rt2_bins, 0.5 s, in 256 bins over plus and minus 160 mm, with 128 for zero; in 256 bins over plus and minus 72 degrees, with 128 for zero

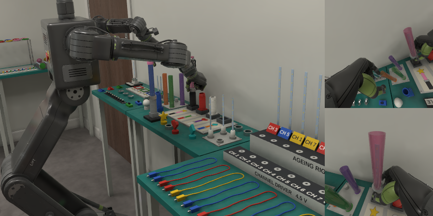R 597 114 863, -5 57 -82, 100 8 -1, 18, tips 15 25 124, 15 71 125, 6 43 74, -10 40 65, -21 39 59. L 473 239 985, 0 0 -100, -92 -39 0, 20, tips 15 -22 124, 15 -72 125, 6 -43 74, -10 -40 66, -21 -39 59. Base. Camera -184 -1518 1352, 34 89 -31, 93 -37 -6

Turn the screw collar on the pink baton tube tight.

0 127 128 129 128 127 72 251 128 127 128 128 128 128 128 128 126 128 128 126 128 129 126 128 128 128 128 128 128 199 128 128 128 128 128 128 128 128 128 128 128 128 128 128 128 128 128 128
